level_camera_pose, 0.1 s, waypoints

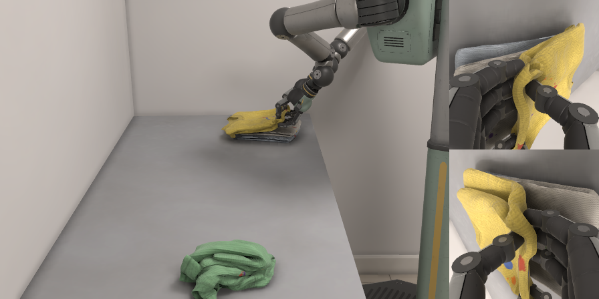R 221 679 2355, -65 75 10, 73 66 -18, 4, tips 0 -8 143, 23 8 145, 0 14 147, -23 6 144. L 187 678 2230, -61 75 26, -73 -66 18, 5, tips 0 9 143, 23 -8 145, 0 -13 147, -23 -9 145. Base. Camera 763, -1 33 94, 100 3 0
R555670839435575510573566482004t500500500i500500500m500500500r500500500 L547670807439575526427434518005t500500500i500500500m500500500r500500500 B500500500

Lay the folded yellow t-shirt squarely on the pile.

R557670839435575510573565481000t500510495i500496498m500489496r500498499 L548670807439575526427434518000t500490495i500504499m500509497r500505498
